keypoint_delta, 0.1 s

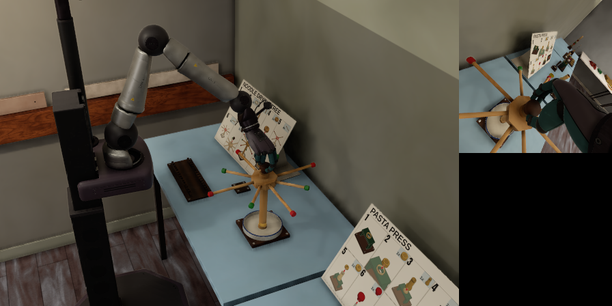R 119 1056 1520, 0 100 2, 63 1 -77, 31, tips 16 24 124, 24 70 125, 6 70 125, -10 43 56, -22 42 51. Base. Camera 2115, 0 55 83, 100 0 0

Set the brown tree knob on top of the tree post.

R500500503527500492472499499t502520494i498488497m500490496r500500500l501500500 B500500500
